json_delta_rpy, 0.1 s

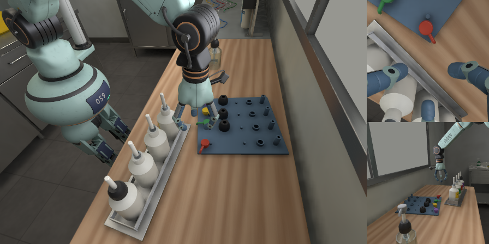R 556 -162 174, -5 -3 -100, 25 -97 2, 55, tips 0 -35 146, 31 18 147, -31 18 146. Base. Camera 642 -504 556, -23 64 -73, 97 23 -10

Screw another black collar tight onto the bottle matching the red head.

{"arm": {"position": {"x": 8.8, "y": 13.3, "z": -9.3}, "rotation": {"roll": 0.2, "pitch": 0.2, "yaw": 3.8}, "grip": 0.39}}
